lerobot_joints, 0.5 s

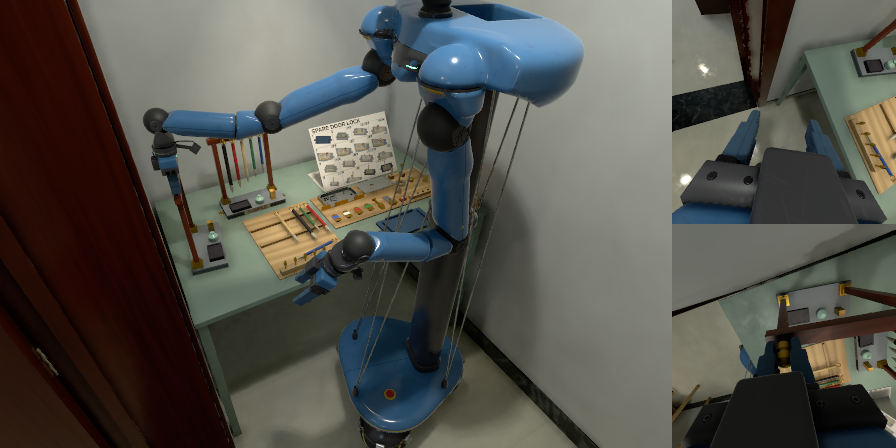R joints 0 65 36 0 -100 -7, 746 -211 1162, 2 0 -100, 13 -99 0, 20. L joints 16 -21 135 24 -79 -24, 421 222 1063, 62 -23 -75, -23 -97 11, 62. Torso joints 822. Base. Camera 490 962 1851, -17 -77 -61, -97 23 -1
{"right_j1.pos": -0.3, "right_j2.pos": 64.6, "right_j3.pos": 36.1, "right_j4.pos": 0.2, "right_j5.pos": -99.7, "right_j6.pos": -7.4, "right_grip.pos": 21, "left_j1.pos": 16.0, "left_j2.pos": -21.0, "left_j3.pos": 135.1, "left_j4.pos": 23.7, "left_j5.pos": -79.4, "left_j6.pos": -23.9, "left_grip.pos": 66, "t1.pos": 822.2, "forward.pos": 0.0, "left.pos": 0.0, "turn_left.pos": 0.0}

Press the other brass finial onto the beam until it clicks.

{"right_j1.pos": -0.2, "right_j2.pos": 64.5, "right_j3.pos": 35.4, "right_j4.pos": 0.2, "right_j5.pos": -98.9, "right_j6.pos": -7.5, "right_grip.pos": 0, "left_j1.pos": 16.0, "left_j2.pos": -21.0, "left_j3.pos": 135.2, "left_j4.pos": 23.8, "left_j5.pos": -79.4, "left_j6.pos": -23.9, "left_grip.pos": 65, "t1.pos": 822.2, "forward.pos": 0.0, "left.pos": 0.1, "turn_left.pos": 0.0}
